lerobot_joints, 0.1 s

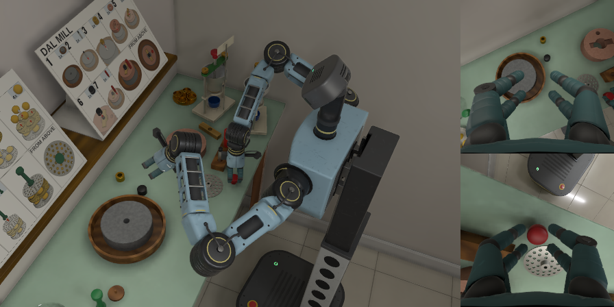R joints 107 11 -122 113 -84 57 155, 342 -6 44, 0 0 -100, -51 86 0, 33, tips 19 -25 131, 19 24 131, -19 25 131, -19 -24 131. L joints 112 81 -88 128 -94 81 -59, 466 284 299, 55 -8 -83, -27 -96 -10, 39, tips 18 27 131, 19 -28 131, -19 -27 131, -19 27 131. Torso joints 731. Base. Camera -149 1011 1386, 31 -61 -73, -87 -49 4
{"right_j1.pos": 107.4, "right_j2.pos": 11.3, "right_j3.pos": -122.2, "right_j4.pos": 113.3, "right_j5.pos": -84.0, "right_j6.pos": 57.4, "right_j7.pos": 154.6, "right_grip.pos": 29, "right_thumb_x.pos": 18.8, "right_thumb_y.pos": -24.8, "right_thumb_z.pos": 131.2, "right_index_x.pos": 18.6, "right_index_y.pos": 24.3, "right_index_z.pos": 131.4, "right_middle_x.pos": -18.6, "right_middle_y.pos": 24.7, "right_middle_z.pos": 131.4, "right_ring_x.pos": -18.6, "right_ring_y.pos": -24.4, "right_ring_z.pos": 131.3, "left_j1.pos": 112.4, "left_j2.pos": 81.0, "left_j3.pos": -87.7, "left_j4.pos": 128.2, "left_j5.pos": -94.1, "left_j6.pos": 80.9, "left_j7.pos": -59.3, "left_grip.pos": 35, "left_thumb_x.pos": 18.1, "left_thumb_y.pos": 27.3, "left_thumb_z.pos": 131.3, "left_index_x.pos": 18.6, "left_index_y.pos": -27.7, "left_index_z.pos": 130.7, "left_middle_x.pos": -18.6, "left_middle_y.pos": -27.1, "left_middle_z.pos": 130.8, "left_ring_x.pos": -18.6, "left_ring_y.pos": 27.3, "left_ring_z.pos": 130.6, "t1.pos": 730.8, "forward.pos": 0.0, "left.pos": 0.0, "turn_left.pos": 0.0}

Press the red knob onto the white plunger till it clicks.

{"right_j1.pos": 106.1, "right_j2.pos": 10.6, "right_j3.pos": -123.4, "right_j4.pos": 112.5, "right_j5.pos": -85.7, "right_j6.pos": 56.3, "right_j7.pos": 155.2, "right_grip.pos": 26, "right_thumb_x.pos": 18.8, "right_thumb_y.pos": -24.3, "right_thumb_z.pos": 131.2, "right_index_x.pos": 18.6, "right_index_y.pos": 23.4, "right_index_z.pos": 131.2, "right_middle_x.pos": -18.6, "right_middle_y.pos": 23.1, "right_middle_z.pos": 131.4, "right_ring_x.pos": -18.6, "right_ring_y.pos": -23.5, "right_ring_z.pos": 131.2, "left_j1.pos": 112.4, "left_j2.pos": 81.0, "left_j3.pos": -87.7, "left_j4.pos": 128.2, "left_j5.pos": -94.1, "left_j6.pos": 80.9, "left_j7.pos": -59.2, "left_grip.pos": 35, "left_thumb_x.pos": 18.1, "left_thumb_y.pos": 27.2, "left_thumb_z.pos": 131.3, "left_index_x.pos": 18.6, "left_index_y.pos": -27.9, "left_index_z.pos": 130.7, "left_middle_x.pos": -18.6, "left_middle_y.pos": -27.1, "left_middle_z.pos": 130.7, "left_ring_x.pos": -18.6, "left_ring_y.pos": 27.5, "left_ring_z.pos": 130.6, "t1.pos": 730.8, "forward.pos": 0.0, "left.pos": 0.0, "turn_left.pos": 0.0}
